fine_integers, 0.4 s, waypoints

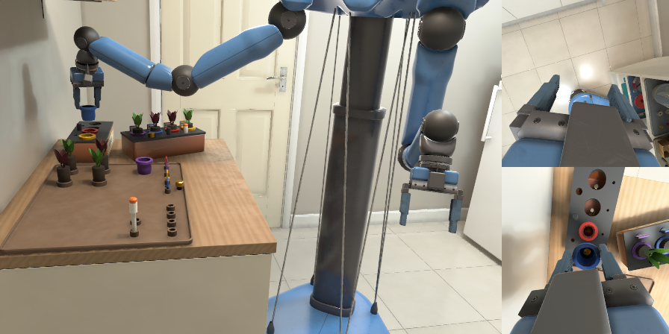R 289 -824 189, -18 -25 -95, -82 57 0, 53. L 410 273 77, 37 7 -93, 17 -99 -1, 94. Base. Camera 1378 248 495, -87 -37 -33, -41 91 5
28918,-82443,18939,13309,-25283,2057,5258,40974,27282,7686,-30360,-2616,-5885,9400,0,0,0

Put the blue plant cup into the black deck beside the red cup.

20332,-88948,15037,11101,-26206,1761,4864,40974,27306,7680,-30357,-2618,-5884,9400,-1,6,1
